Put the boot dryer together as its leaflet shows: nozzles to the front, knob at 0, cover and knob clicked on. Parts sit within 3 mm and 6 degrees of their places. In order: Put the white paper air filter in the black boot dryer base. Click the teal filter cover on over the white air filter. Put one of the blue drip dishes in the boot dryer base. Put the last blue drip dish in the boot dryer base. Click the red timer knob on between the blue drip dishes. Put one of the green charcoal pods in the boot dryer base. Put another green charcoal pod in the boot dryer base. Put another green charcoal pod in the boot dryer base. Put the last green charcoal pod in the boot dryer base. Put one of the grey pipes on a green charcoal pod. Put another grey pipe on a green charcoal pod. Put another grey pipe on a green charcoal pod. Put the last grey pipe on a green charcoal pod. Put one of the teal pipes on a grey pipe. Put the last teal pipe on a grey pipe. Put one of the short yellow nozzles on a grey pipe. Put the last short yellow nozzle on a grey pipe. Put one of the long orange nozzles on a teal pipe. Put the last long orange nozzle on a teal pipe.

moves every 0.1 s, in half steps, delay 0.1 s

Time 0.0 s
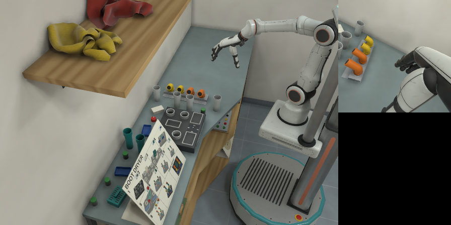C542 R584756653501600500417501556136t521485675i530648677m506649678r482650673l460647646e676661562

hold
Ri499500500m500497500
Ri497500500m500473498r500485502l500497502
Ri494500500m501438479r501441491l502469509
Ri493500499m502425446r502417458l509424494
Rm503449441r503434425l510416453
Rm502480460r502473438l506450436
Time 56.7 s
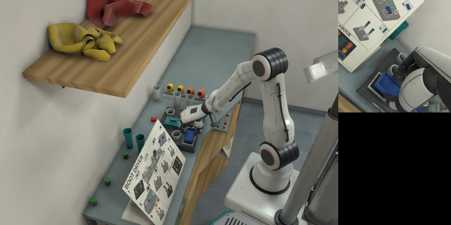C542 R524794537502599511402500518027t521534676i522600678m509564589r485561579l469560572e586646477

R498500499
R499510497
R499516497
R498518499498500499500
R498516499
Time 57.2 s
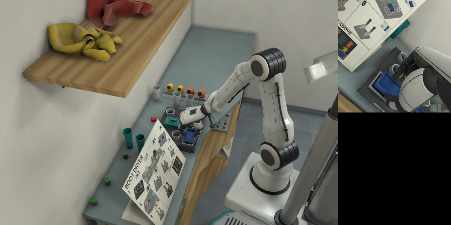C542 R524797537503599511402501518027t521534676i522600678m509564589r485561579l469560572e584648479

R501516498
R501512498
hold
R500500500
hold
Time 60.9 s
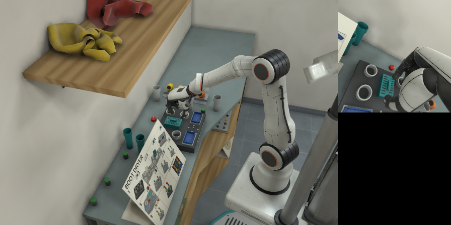C542 R505773555504600505419500558029t521531676i522601678m509561605r486557594l470556585e583645473

R454506544501520503500t501509499i501490499m500500497r500501497l500500497
R455510542501520503500t500499500i500499500m500501500r499500500l501500500
R454512544501520503500t499498500m500500501r500500501l500500501
R454516546501520503500
R453518547501522503500
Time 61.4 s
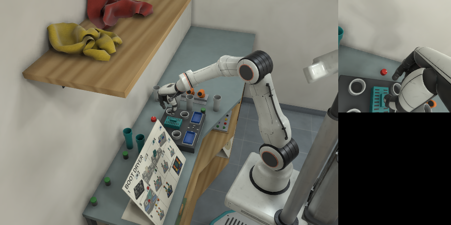C542 R493775567504600504430500571027t521532676i522599678m509562605r486557593l470555584e575651480

R451520551501524503500
R441526562501528503500
R439538565501530503500
R441554562501532503500
R452566549503530504500
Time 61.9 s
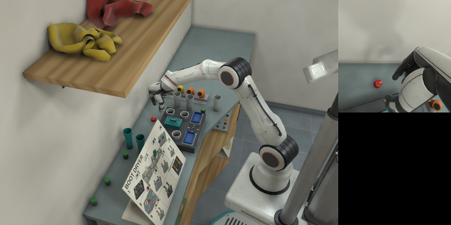C542 R476785584503600500452501588027t521532676i522600678m509562605r486557594l469556585e557668493

R468578535503530504500
R483576520503526504500
R494560508503520504500
R499538502502512501500
R503516499502506501500
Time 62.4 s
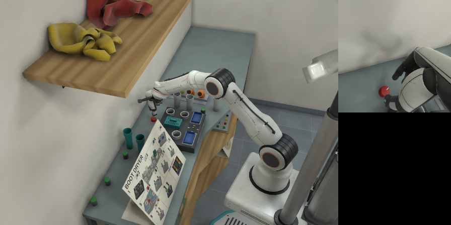C542 R471802589501600500471500596027t521532676i522600678m509562605r486557594l469556585e548683498

hold
hold
R503500499
hold
hold
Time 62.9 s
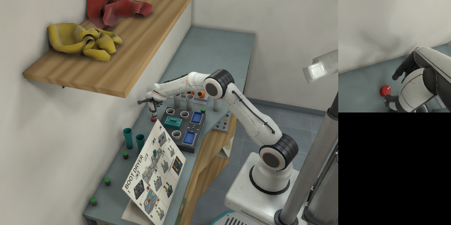C542 R471803589500600501471500596027t521532676i522600678m509562605r486557594l469556585e548683498

R503498499
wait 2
R504512500500502500500
R505524503500504500500
R505532503498504499500
R504532500
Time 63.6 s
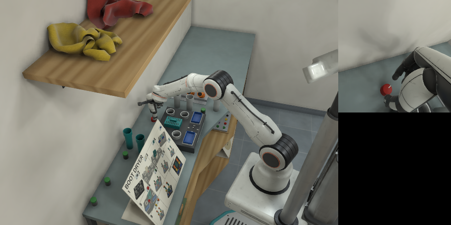C542 R472808590501600500473500596027t521532676i522600678m509562605r486557594l469556585e547686500

R504530500500502500500
R503522499t500502501i499497500
R501512498t500508501i499492500
R501504498t500512500i500488500
Rt500509500i501492500
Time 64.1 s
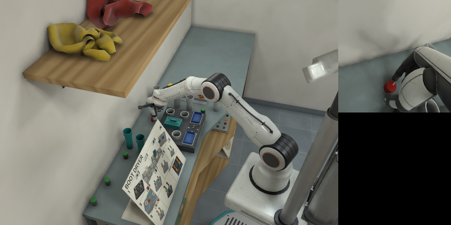C542 R472813590501600500474500597016t521540677i521593678m509561605r486557594l469556585e546689501

R503500499t501509498i502490498m500500499r500500499l501500499
Rt502522493i503479492m500500496r500500496l501500496
Rt504534487i506467486m500499495
R501500498t504535487i506466486m500500495r500500496l501501496
Rt504535487i505466486m500500495r500500496l501501496
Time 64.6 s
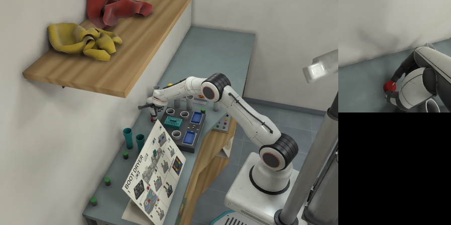C542 R472813590501600500474500597010t521544676i524589678m509561600r486557589l470556580e546689501

R501496498m500500496r500500496
R503478499500494500500m500500496r500501496l500501497
R503454499500486500500m500500496r499501496l500501497
R506430501502476501500m500500496r499501496l500501497
R512418499500468500500m500501496r499501497l500501497
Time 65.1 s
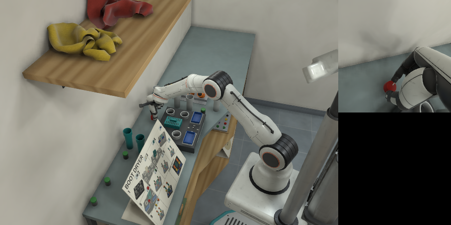C542 R472807590501600500467500594010t521544676i522589677m510561594r486558583l470558575e547686500

R522424498497468501500
R531440496497472501500m500502498r500502498l500501498
R540456496497474501500
R542462497499476502500
R545468492499476502500m500501499r499502499
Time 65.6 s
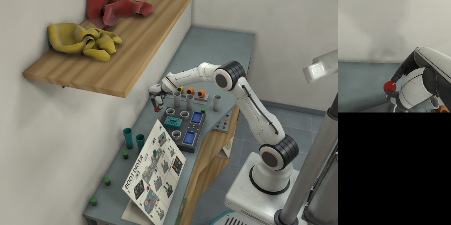C542 R480790589501600501441500581011t521544676i522589677m510564590r486560580l469559572e560671498

R547478484498478499500
R550486479498478499500
R550490479497478501500
R553490476497476501500
R554490470497476501500
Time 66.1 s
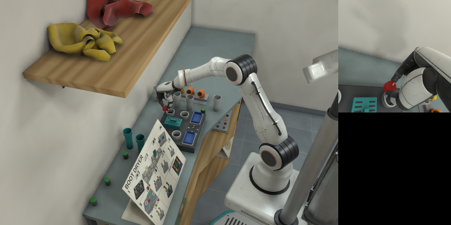C542 R493787584501600501425500567012t521544676i522589677m510564589r485561579l469559572e569663496

R554490465497474501500
R555490463498472499500
R563490456498468499500
R575490447496462500500
R584492438496458500500
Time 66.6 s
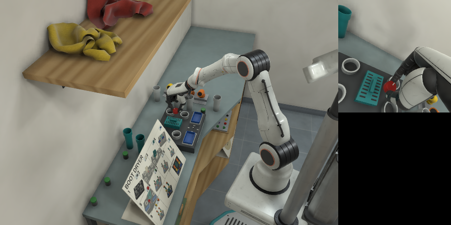C542 R507784575501600502411500546012t521544676i522589677m510564589r485561579l469559572e577657492

R591498435496454500500
R585516436496454498500
R574542444496456498500t506535487i506466487
R550554461495464497500
R527554478494472499500
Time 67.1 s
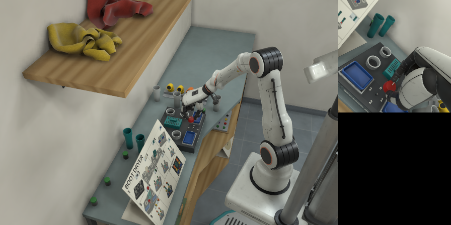C542 R529790559500600502400500504011t521544676i527589678m510564589r485561579l469559572e587654492

R508534493496484498500
R504516497496494498500
hold
Rt507533488
hold
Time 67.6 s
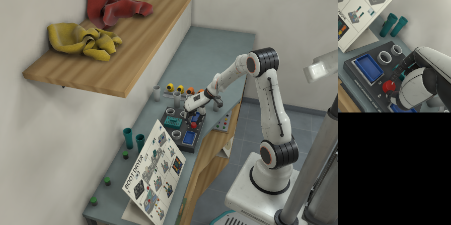C542 R530795558501600500400501497011t521544676i528589678m510564589r485561579l469559572e586657496

hold
Rt507533488i499467487
R499496497
Rt507533488i503468487
Rt504532488i506470488
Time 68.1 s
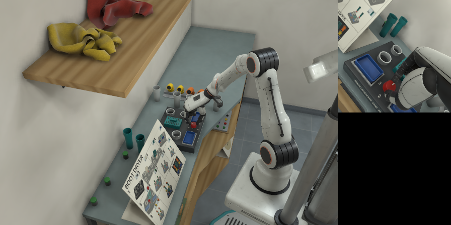C542 R530795558501600500400501497012t526544676i522589678m510564589r485561579l469559572e586657496

hold
Rt500532488
R501498498502498501500i503468487
R502500501503488506500
R504500502507478513500
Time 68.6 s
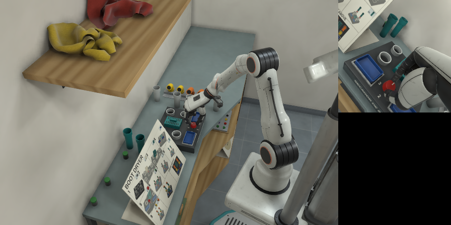C542 R530795558499600501400499493011t526544676i522589678m510564589r485561579l469559572e587657497

R504502502506474514500
R502502501505478512500
R502502501503488506500
hold
Rt500532488
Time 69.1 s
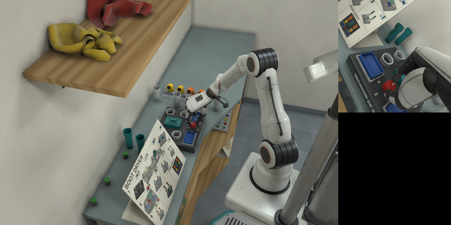C542 R530796559490599505403492478011t526544676i522589678m510564589r485561579l469559572e588659500

R501498498
R501500498
R502508496498500499500t499532488
R502516496497500501500
R499518497
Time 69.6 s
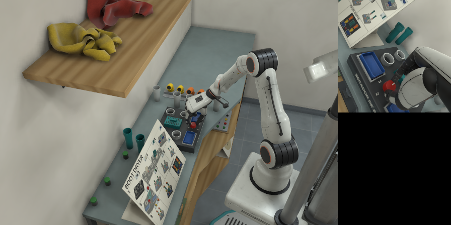C542 R530797559491599504403492478011t525544676i522589678m510564589r485561579l469559572e587660501

R501516498500500500500
R502518496
R502528496
R500534496t502534487i506466486
R500538496
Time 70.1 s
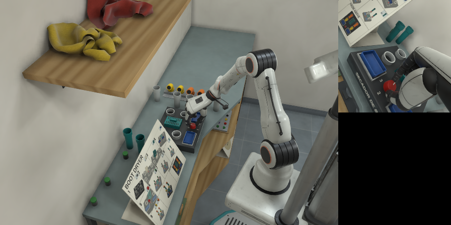C542 R530799559490599504403491479011t521545675i521591678m510564589r485561579l469559572e587662503

hold
hold
R498510499
R499500497
R501494498
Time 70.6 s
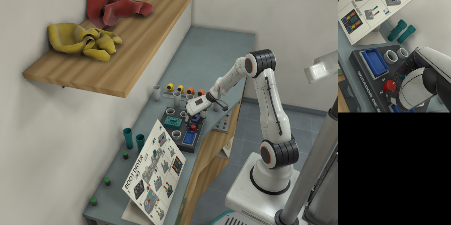C542 R530801558491600504403492478011t521544675i522590678m510564589r485561579l469559572e587662503

R500488500
hold
hold
R501490498499502502500
R501490498499508502500
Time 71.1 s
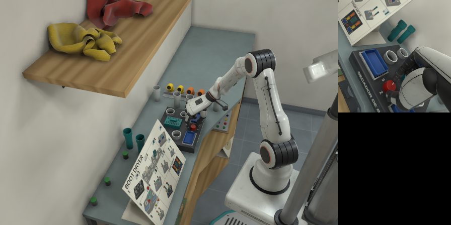C542 R530801558491600503403492479011t521544676i522589677m510564589r485561579l469559572e587662503

R501490498500516500500
R501490498502520501500
R503490499502520501500
R503490499500520500500
R502490501500516500500
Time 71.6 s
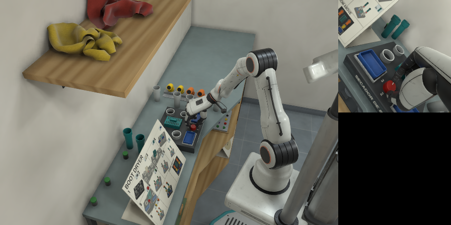C542 R530801558492600505400492495011t519544675i522589677m510564589r485561579l469559572e587659500

R502490501502510501500
hold
hold
R502490501500506500500t507535487
R503492499500514500500
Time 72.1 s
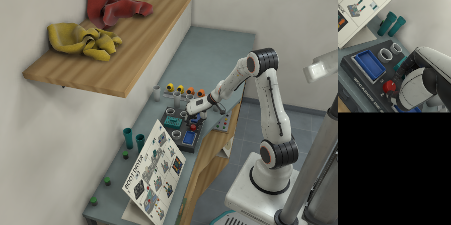C542 R530801558492600505400492501011t519544676i522589677m510564589r485561579l469559572e587658499

R503492499500516500500
R503490499500514500500
R502490501502508501500
R502492501502504501500
hold
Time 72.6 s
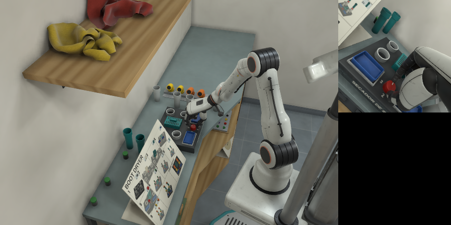C542 R530801558492600506401492510011t519544676i522589677m510564589r485561579l469559572e587657497

hold
Rt504518495i503483495
R503490499t499500500i500500501
Rt499499500i500501500
Rt499499500i500501500
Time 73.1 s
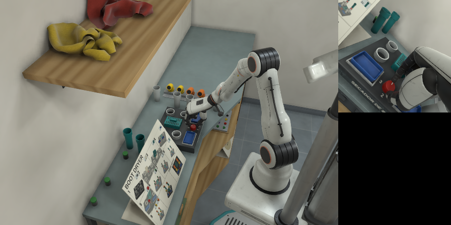C542 R530800559492599507401491511013t520543676i522590678m510564589r485561579l469559572e588656497

Rt500498499i500502499
Rt500497500i500503500
Rt501494500i500506500m500497504r500497504l501498505
Rt501495501m500499505r501496505
Rt501496501m499499512r500498508l501498508
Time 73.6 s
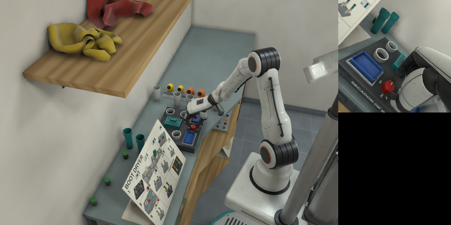C542 R531800559492599506401491511019t520538676i522595678m510562591r485559582l469558575e588656497

Ri499501500m499499510r500499505l501499506
R500488500t501497500i499502500m499499508l500500504
R502468501t501498500m500500503r500500503l500500502
R510456523498498499500i500501500m500501503r500500503l500500502
R525460556497498496500r500500503
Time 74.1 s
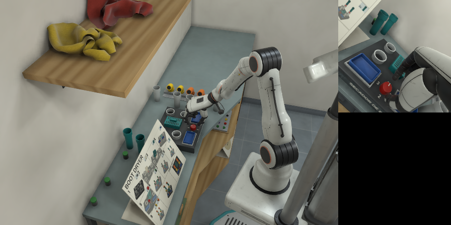C542 R531794560492600506401492510025t521534676i521599678m509561603r486557591l469556583e589655494

R536474587496498495500r500500503l501499502
R543490599496498495500m500500501
R544500602496498495500
R544502602496498495500
R541506598497498494500
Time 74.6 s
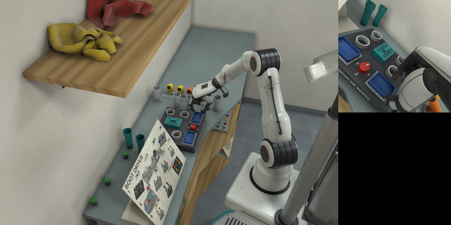C542 R541792583496600502400496508025t521534676i522600678m509562605r486557593l470555585e592662504

R539514593
R530522572500500496500
R519530541
R507524517501500498500
R501510503
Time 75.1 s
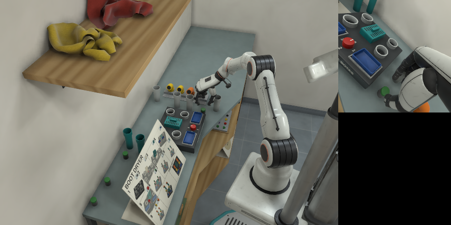C542 R549798602500600499400500507025t521534676i522600678m509562605r486557593l470555585e594678519

hold
R499498497
hold
R501504498
R499514497503500499500
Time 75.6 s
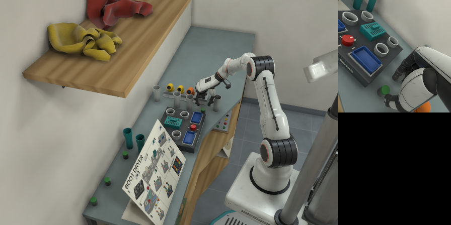C542 R549799603500600499400500507025t521534676i522600678m509562605r486557593l470555585e594679520

R500526496
R498532495503500499500
R499530497
R501526498
R501518498t500505500i500495500
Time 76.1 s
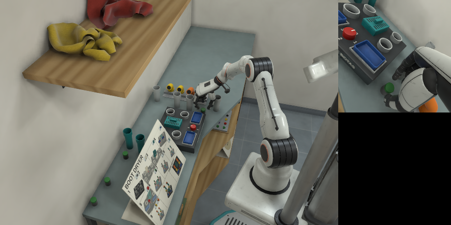C542 R549806603501600501400501507025t521534676i522600678m509562605r486557593l470555585e593682521

Rt500511500i500490500
R501500498t500511500i500489500
Rt500499500i500499500
Rt500504499i500495499m500500499r500500499l500500499
Rt501511497i502488497m500500496r500500496l501500496
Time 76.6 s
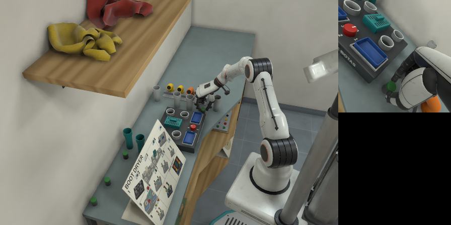C542 R549809603501600501400501507013t521542676i522591678m509562605r486557593l470555584e593683522

Rt502519495i503482495m500499495r500500496l501501496
R500498496m500500495r500500496l501501496
Rt501518495i502483495m500500495r500500496l501501496
R499488497m500500496r500501496
R499470497500502500500m500500496r500501496l500501497
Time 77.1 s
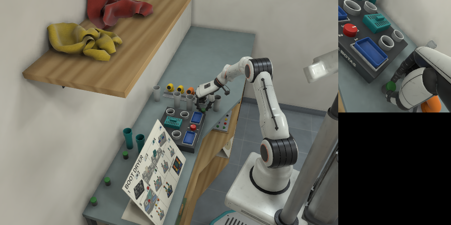C542 R549808603501600501400500507009t521544676i522588678m509562597r486557586l470557578e593683522

R496442495500508500500m500500496r500501496l500501497
R489418494500512500500t502518495m500500496r500501496l500501497
R475404492502514501500m500500496l500501497
R460408486500516500500m500501497r499502498
R439422482498518499500
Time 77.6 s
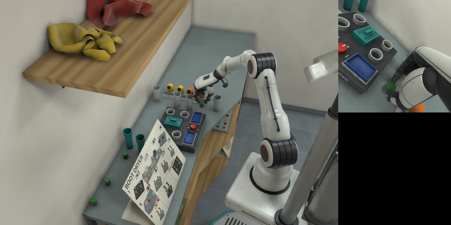C542 R544788601500600502402500518009t521544676i522588678m509562591r486559581l469559573e592670512

R419440478500518500500m500502498r499502498l500501499
R405464475500516500500
R401486473500516500500
R397500473501516503500
R399506472501516503500
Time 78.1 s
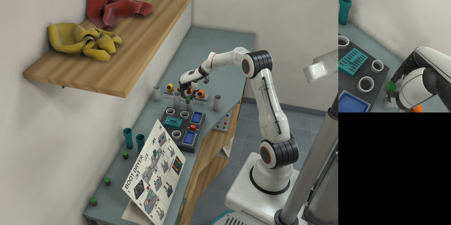C542 R519780595501600500406500534010t521544676i522588678m510564589r485561579l469560572e582664504

R403514474502516501500
R408522477502516501500
R431530482502514501500
R463530489504510502500
R485524494
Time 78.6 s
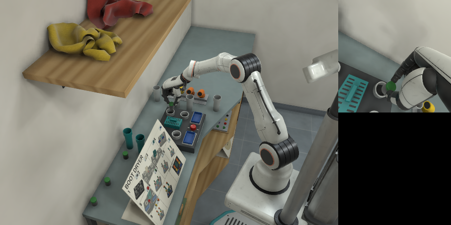C542 R498786591501600500411501547010t521544676i522588678m510564589r485561579l469560572e572667503

R497512496501502503500
hold
R503498499
hold
R502504501
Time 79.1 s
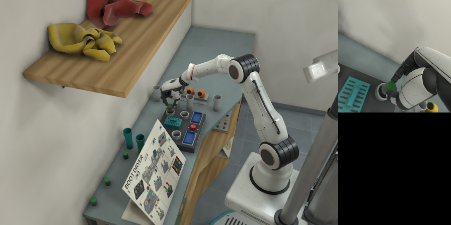C542 R497788590500600501412500547010t521544676i522588678m510564589r485561579l469560572e572668503

R503512504
R503518504
R502522501
R501522498
R501524498
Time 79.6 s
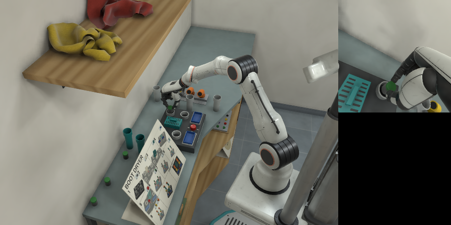C542 R498793591500600500412500547010t521544676i522588678m510564589r485561579l469560572e571671505

R503520499
Rt503517495
hold
R501500498
hold
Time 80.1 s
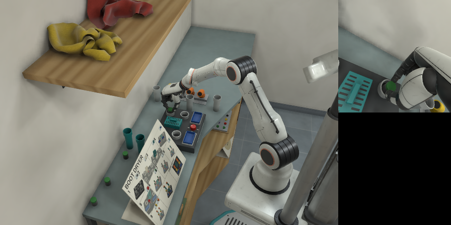C542 R498796591500600501412500547011t522544676i522589678m510564589r485561579l469560572e570672506

Rt501509498i501491498
Rt499500500i500499500
Rt500499500i500501500
Rt500499500i500501500
Rt500498500i500502500
R501498498t500498500i500502500
Rt501496500i500504500
Rt501498500m500500503r500499502l500499502
Rt500498500m500495506r501495505l501497507
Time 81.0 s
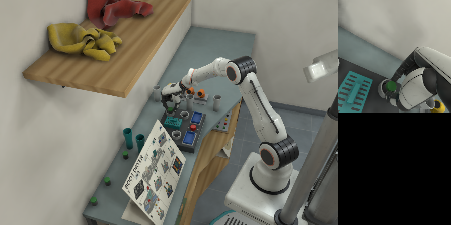C542 R498796591500600501412500547017t521540676i522593678m509564589r485561579l469560572e570672506

Rm500497511r500498508l501498505
R501486498t499497500i499502500m500497507r500499505l501498507
R499468497500502500500m499503507r500500503l501499506
R496442491500506500500t500498500m499502505r500500503l501498504
R488422476499512502500m499502505r500500503l501500502
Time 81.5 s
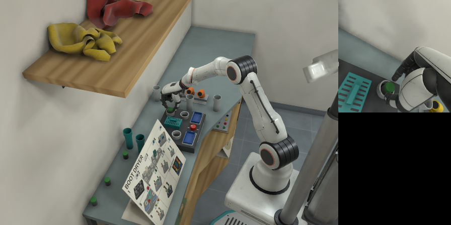C542 R498793591500600501412500548021t521537676i521597678m509560600r486557588l469556582e571671505

R476418456498516504500m500500503r500500503l501500502
R462432435498516504500r500500503
R450450419496518503500t500498500i500502499m500500501r500500503
R445468410497518501500
R449484412499516502500i500501500
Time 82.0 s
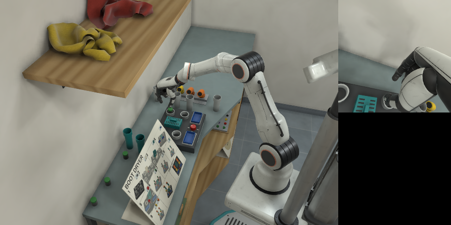C542 R488775576496600499421498561023t521535676i521598678m509562605r486557593l470555585e571656488

R450494418498514504500
R457500428496512503500
R461500437496512503500
R467500442499512502500
R468498445499510502500
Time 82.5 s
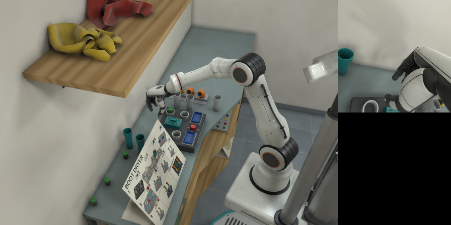C542 R476774556494600499430497571025t521534676i522599678m509562605r486557593l470555585e568653478

R468500445496510503500
R466500444496510503500
R465502441499510502500
R466502439499512502500
R458502429498514504500
